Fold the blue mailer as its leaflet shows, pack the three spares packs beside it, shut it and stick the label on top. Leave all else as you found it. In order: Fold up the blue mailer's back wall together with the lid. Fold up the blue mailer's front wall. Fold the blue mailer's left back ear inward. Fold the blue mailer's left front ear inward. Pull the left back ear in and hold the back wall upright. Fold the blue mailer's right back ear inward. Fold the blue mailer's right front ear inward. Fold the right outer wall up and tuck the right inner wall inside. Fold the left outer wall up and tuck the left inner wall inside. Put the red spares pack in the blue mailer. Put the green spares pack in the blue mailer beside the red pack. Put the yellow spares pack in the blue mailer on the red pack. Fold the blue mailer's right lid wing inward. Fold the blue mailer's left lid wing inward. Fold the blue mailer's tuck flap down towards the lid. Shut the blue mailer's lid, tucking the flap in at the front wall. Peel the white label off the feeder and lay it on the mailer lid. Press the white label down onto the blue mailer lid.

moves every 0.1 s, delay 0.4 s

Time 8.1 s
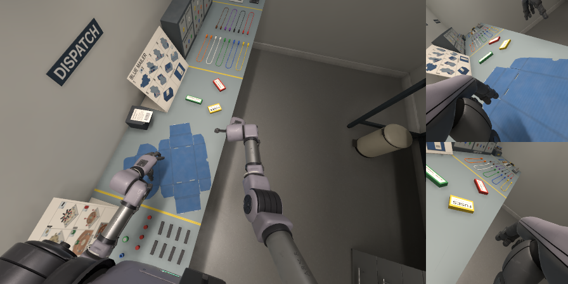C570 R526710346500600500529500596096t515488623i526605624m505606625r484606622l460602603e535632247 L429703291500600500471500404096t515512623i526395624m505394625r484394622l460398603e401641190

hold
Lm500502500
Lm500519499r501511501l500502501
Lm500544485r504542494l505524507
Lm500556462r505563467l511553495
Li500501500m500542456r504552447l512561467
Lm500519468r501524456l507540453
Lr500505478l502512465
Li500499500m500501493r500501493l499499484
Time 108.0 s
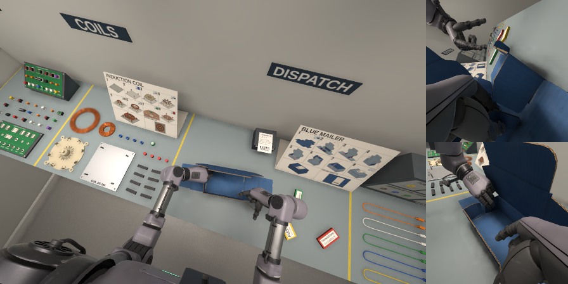C568 R539700253462587468459516590072t515487623i526605624m505544574r489540566l473537560e535650175 L491723291533586539407523529000t515458623i521447625m505446624r488457556l472460551e439652211

R488499505517509504500
R488499505518508504500
R488499505518508504500
R488499505517509504500
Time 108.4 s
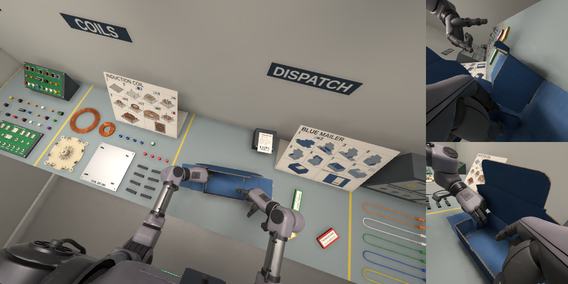C569 R534699254457590492469494595072t515487623i526605624m505544574r489540566l473537560e531646163 L492722290533586539407523529000t515458623i521447625m505446624r488457556l472460551e439651210

R488499505517508504500
R488499505518508504500
R491500504514507503500
R496500502
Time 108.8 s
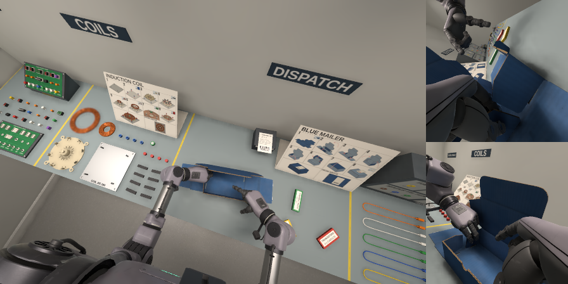C569 R529698258452586520482468593072t515487623i526605624m505544574r489540566l473537560e527642155 L492722290533586539407523529000t515458623i521447625m505446624r488457556l472460551e439651210

hold
Lt506473487
hold
hold
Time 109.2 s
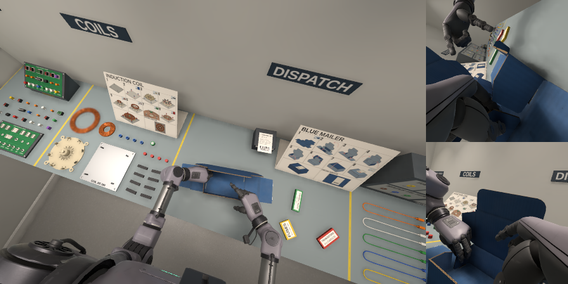C569 R525698261452577543493448585072t515487623i526605624m505544574r489540566l473537560e527640151 L491722290533586539407523529000t515458623i521447625m505446624r488457556l472460551e439651210

L500504500501500500500
L500505500502500500500
L500506499503500500500
R500500502 L499507499502500500500
R504497510501497501500 L499507499501500500500
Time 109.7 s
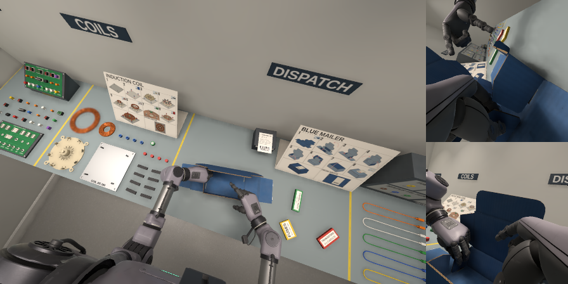C568 R525698262452576543493448585072t515487623i526605624m505544574r489540566l473537560e528641152 L491723291533585540407523529000t515458623i521447625m505446624r488457556l472460551e439652211

R507495520502494502500
R509493525502493502500
R508493523502494502500 Lt505470484i499516493m500514493
R506492522
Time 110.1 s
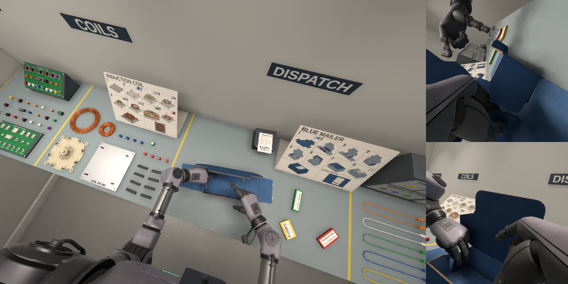C568 R525698263451576542493448585072t515487623i526605624m505544574r489540566l473537560e529642154 L491723291534583544407522530000t515458623i521447625m505446624r488457556l472460551e439652210

R505493521
R503494521500500500500
R504496522i500501500
R504497522
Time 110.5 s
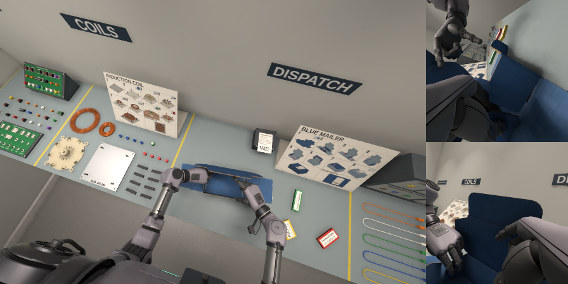C568 R528695274445573540486445582072t515487623i526604625m505544574r489540566l473537560e536647163 L491723291534583544407522530000t514457623i521446625m505445624r488457556l472460551e438652209

R504498520i500502499 Lt506472486m500516492
R503498512
Ri500503499
R500500500
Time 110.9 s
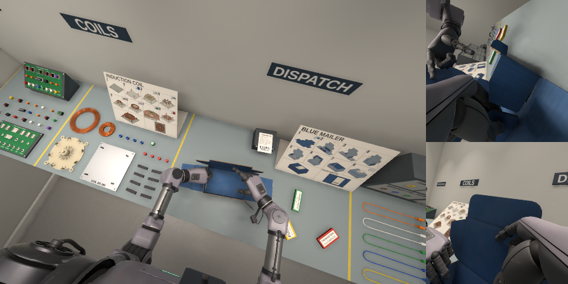C568 R530693283445573540486445582071t515487623i526603625m505544574r489540566l473537560e536650171 L491723291534583544407522530000t514457623i521446625m505445625r488457556l472460551e439652210

Ri501505498
R500501502i501504498
R502502509
R503503517
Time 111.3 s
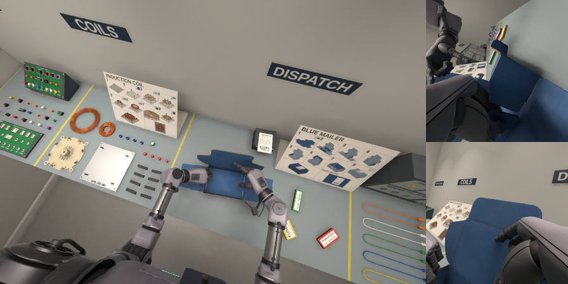C568 R531692286445573540486445582071t515487623i526602625m505544574r489540566l473537560e537651174 L491723291534583544407522530000t514457623i521446625m505445625r488457556l472460551e439652210

R504505520
R504506520i501505498
R503507519i501506498
R503508518
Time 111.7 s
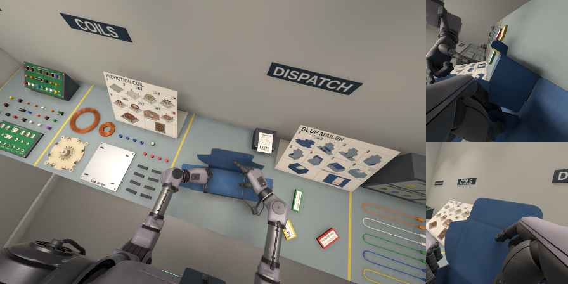C568 R531693289445573540486445582071t515487623i526603625m505544574r489540566l473537560e537651178 L491723291534583544407522530000t514457623i521446625m505445625r488457556l472460551e439652210

R503509517i501506498 Li499518492m500516491
R504509515
R503505510
R501502504i500501500
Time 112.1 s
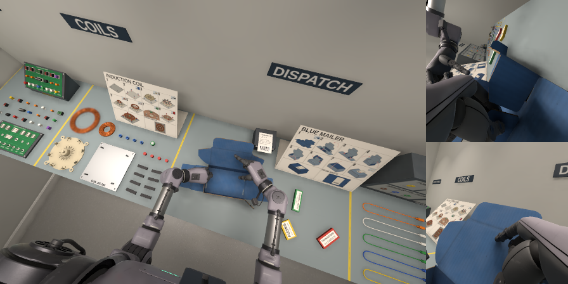C568 R532696297445573540486445582072t515487623i526605625m505544574r489540566l473537560e539653187 L491723291534583544407522530000t514457623i521445625m505445625r488457556l472460551e439652210

R500501500499500500500i500499500
R499500497i500498501
R497496486i500497501
R495492473i500496501
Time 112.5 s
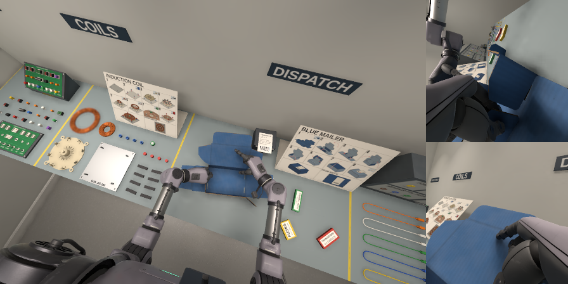C568 R533698303445573540486444582074t515487623i526609623m505544574r489540566l473537560e541653191 L491723292534583544407522530000t514457623i521446625m505445625r488457556l472460551e439652210

R494489466i500496501
R496489466
R504492466496499500500i500499501
R515495465491498500500
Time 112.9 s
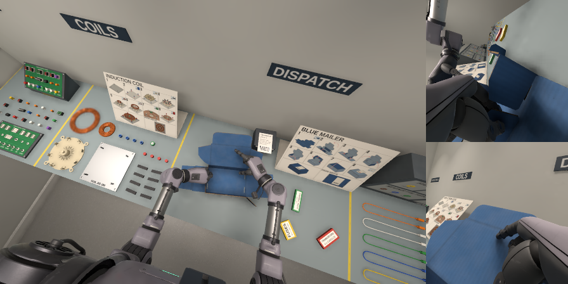C568 R533697299445573540486445582073t515487623i526607624m505544574r489540566l473537560e539652185 L491723291534583544407522530000t514457623i521445625m505445625r488457556l472460551e439652210

R526499466486497500500
R533502468483497500500i500499500 Lt507473486i498519491
R534504475481496500500i500501500
R533505482481496500500
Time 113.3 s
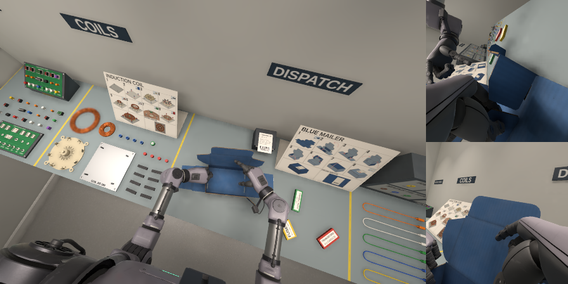C568 R533693284445575537485448584072t515487623i526605624m505544574r489540566l473537560e540650172 L491723292534583544407522530000t514457623i521445625m505445625r488457556l472460551e439652210

R531505491482497500500i500501500
R529506495482497500500
R528506498481497500500
R528506498481496499500
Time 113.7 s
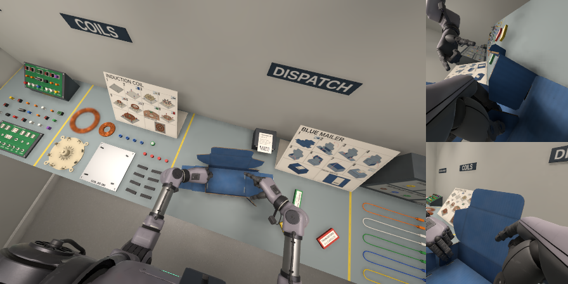C568 R546694271444582513481471594072t515487623i526605625m505544574r489540566l473537560e557648167 L491723292534583544407522530000t514457623i521446625m505445625r488457556l472460551e439652210

R528507498482496499500
R529507498482496500500
R529507498481497500500
R528507498481497499500
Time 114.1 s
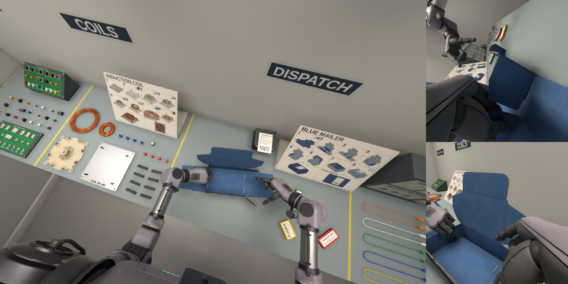C568 R559697268444582489477497597072t515487623i526605625m505544574r489540566l473537560e569648176 L491723292534583544407522530000t514457623i521446625m505445625r488457556l472460551e439652210

R528507498482496499500
R526507498484496499500
R516504498489498500500
R505501499
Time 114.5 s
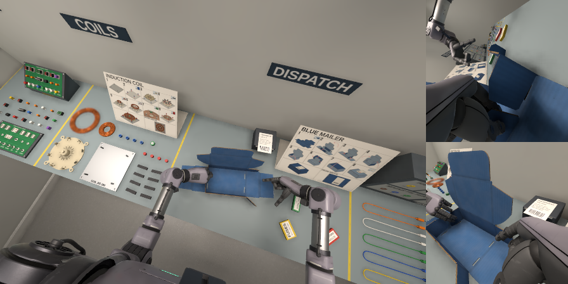C568 R571700266445575464472524593072t515487623i526605625m505544574r489540566l473537560e576647189 L491723292534583544407522530000t514457623i521446625m505445625r488457556l472460551e439652210

hold
hold
R495510516500504499500 L499504499
R490520532500507499500 L499502499
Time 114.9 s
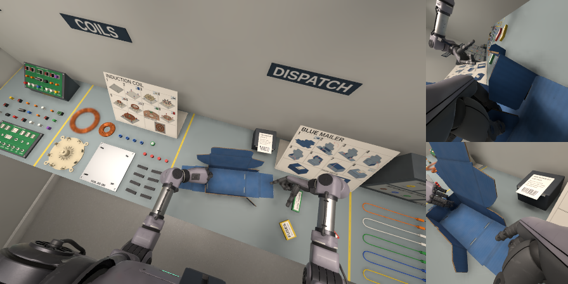C568 R580701265446567448469541586072t515487623i526605625m505544574r489540566l473537560e579646199 L491723292534583544407522530000t515457623i521446625m505445625r488457556l472460551e439652210

R488524540500507500500 L499502499
R489524538500505500500
R487521532500503499500
R483516523
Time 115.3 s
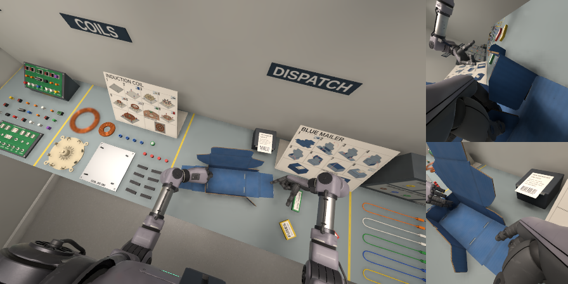C568 R579704270445567450472542587072t515487623i526605625m505544574r489540566l473537560e576647205 L491723292534583544407522530000t515457623i521446625m505445625r488457556l472460551e439652210

R478510512
R475504503
R484502493
R495501485
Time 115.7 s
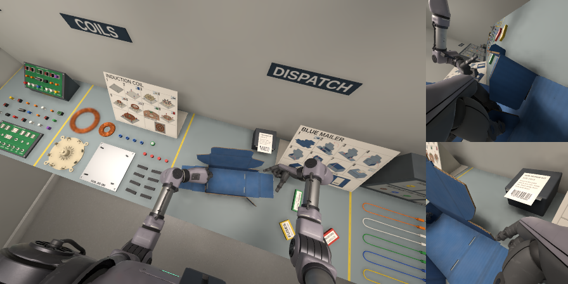C568 R573713285442566453477542588072t515487623i526605625m505544574r489540566l473537560e570644221 L491723292533583544407522530000t515457623i521446625m505445625r488457556l472460551e439652210

R500500481
R498500480
R497501481
R497500483 Lm500517490
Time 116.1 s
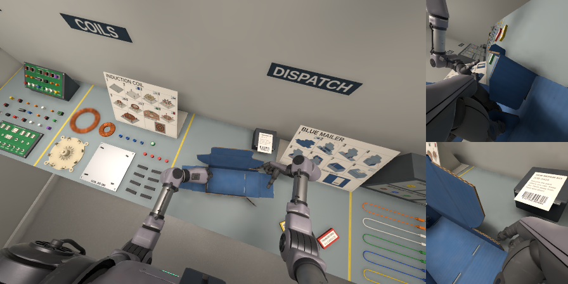C568 R566715284442567453478542588072t515487623i526605625m505544574r489540566l473537560e565647218 L491723292534583544407522530000t515457623i521446625m505445625r488457556l472460551e439652210

R496500484500500501500
R496500485
R498500490i500498500 L500505499
Ri500498501 L500506500
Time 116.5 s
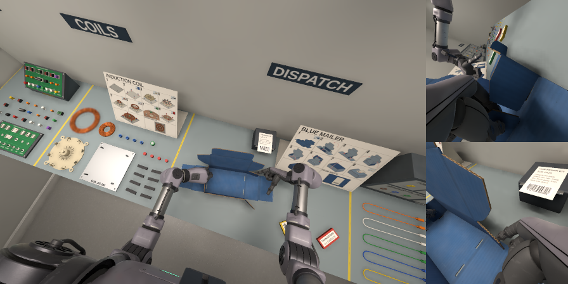C568 R565715277442567454478542588072t515487623i526606624m505544574r489540566l473537560e565649209 L491723291534583544407522530000t515457623i521446625m505445625r488457556l472460551e439652210

L500506500
hold
hold
R497501493499506504500
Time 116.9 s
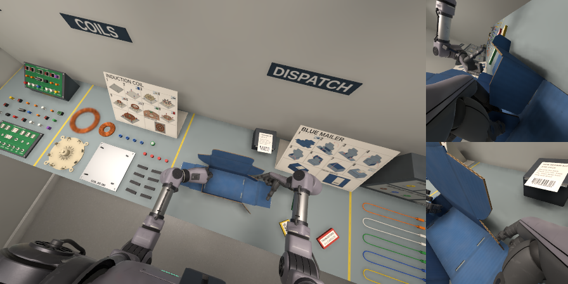C568 R564715273442567454478542588072t515487623i526605624m505544574r489540566l473537560e564650204 L491723291534583544407522530000t514457623i521446625m505445624r488457556l472460551e439652210

R493502485497512509500
R489503479497515511500 L500506499
R486503481498515511500i500497501
R481503481499516512500
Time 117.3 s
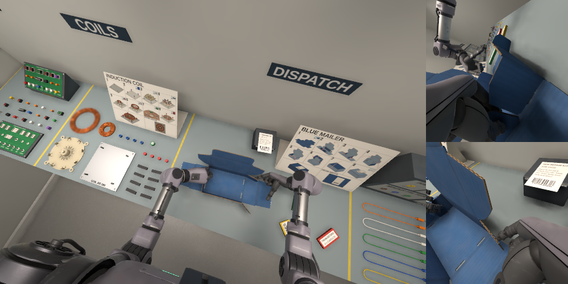C568 R563715272439566455480541589072t515487623i526605625m505544574r489540566l473537560e565650203 L491723291534583544407522530000t514457623i521446625m505445624r488457556l472460551e439652210

R477503482499516512500
R474503486500516511500
R473503492501516510500
R472502496501516510500
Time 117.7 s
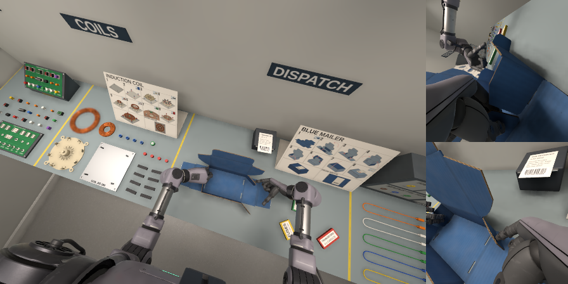C568 R558716266423555467491542590072t515487623i526606624m505544574r489540566l473537560e565651189 L491723291534583544407522530000t514457623i521446625m505445624r488457556l472460551e438652210

R473502499501516510500
R473502503501517510500
R474502506501517509500
R477501510501516509500
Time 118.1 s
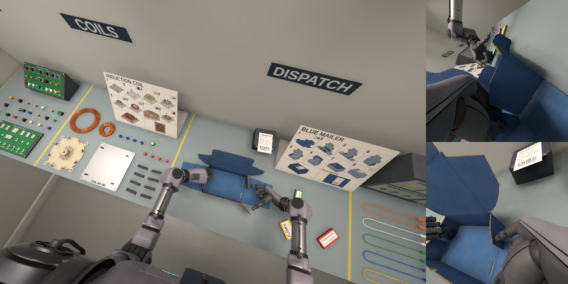C568 R547716261410542487506542591072t515487623i526605625m505544574r489540566l473537560e560650177 L491723291534583544407522530000t514458623i521447625m505445624r488457556l472460551e438652210

R479501513501516509500
R481500518501517508500
R483500519501516507500
R489500514501510504500i500501499
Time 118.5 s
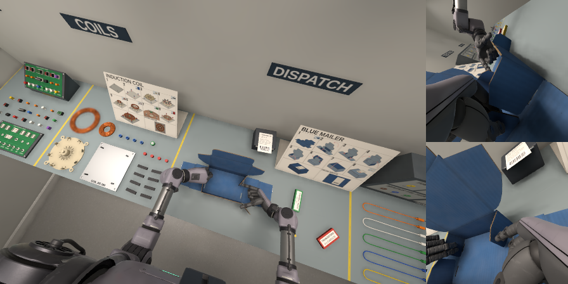C568 R535717265405527514524543587071t515487623i526603625m505544574r489540566l473537560e550650172 L491723291534583544407522530000t514458623i521447625m505445624r488457556l472460551e439652210

Lt508473487
Ri500502499
R501500499500500500500i500503499
Ri500501500
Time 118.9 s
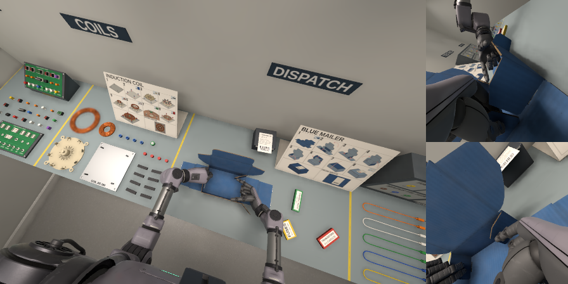C568 R528716272407517533537545581071t515487623i526602625m505544574r489540566l473537560e541651173 L491723291534583544407522530000t514458623i521447625m505445624r488457556l472460551e439652210

Ri500499500
Ri500497501
R500500500i500497501
Ri500497501
Ri500497501
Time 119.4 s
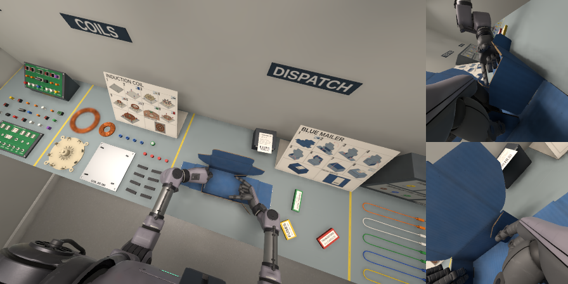C568 R528716273408517534538545581071t515487623i526603625m505544574r489540566l473537560e541651173 L491723291534583544407522530000t514458623i521447625m505445624r488457556l472460551e439652210

Ri500497501
hold
Ri500498500
hold
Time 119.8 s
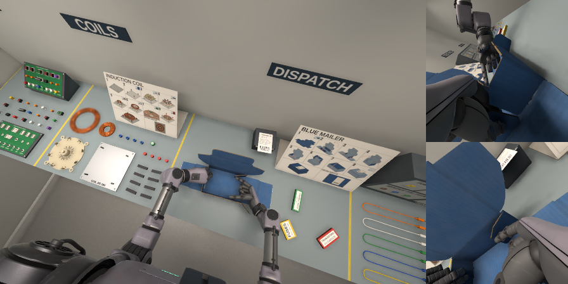C568 R528716273408517534538545581069t515487623i525599626m505544574r489540566l473537560e541651173 L491723291534583544407522530000t514458623i521447625m505445624r488457556l472460551e439652210

hold
Ri500501500
hold
hold
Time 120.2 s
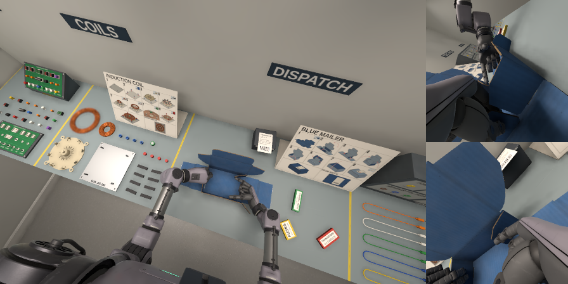C568 R528716273408517534538545581068t515487623i525596627m505544574r489540566l473537560e541651173 L491723291534583544407522530000t514458623i521447625m505445624r488457556l472460551e439652210

R507500490499493497500
R515500481499486494500
R521500480499483492500
R521499485499483491500i501504499
R521498489499483491500i501508498
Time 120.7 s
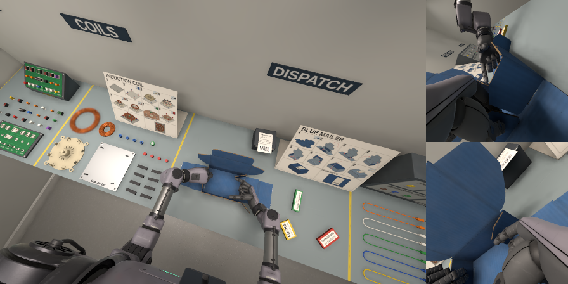C568 R530716270406520528534544583068t515487623i525596627m505544574r489540566l473537560e542651172 L491723291534583544407522530000t514458623i521447625m505445624r488457556l472460551e439652210

R522499491499483492500i501508498
R523499495499483492500
R525497497499484491500
R526492501499484490500
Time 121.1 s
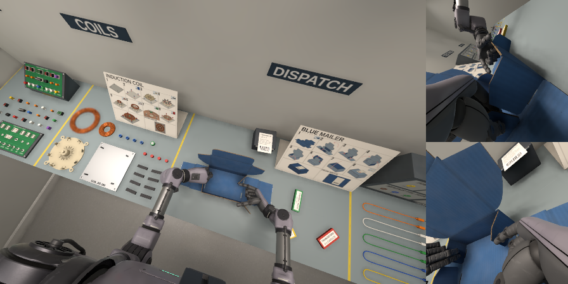C568 R538716263405531507520542588069t515487623i525600626m505544574r489540566l473537560e553650173 L491723291534583544407522530000t514458623i521447625m505445624r488457556l472460551e439652210

R526487504500484490500t500502501i500495501
R517488503504488490500t500505501i499491501
R508492498509493490500t500508502i499489501
R500495494513495490500t500511501i499489500
